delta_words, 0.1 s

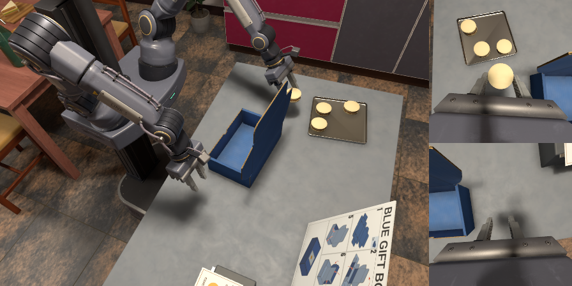R -121 767 448, 20 97 -13, -52 0 -85, 35. L 201 797 815, 44 84 -32, -58 0 -81, 55. Base. Camera 1759, -8 79 60, 100 10 0

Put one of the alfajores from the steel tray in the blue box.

R right 0 tipaway 0 L left 53 up 6 near 8 ccw 3 close 3 B500500500
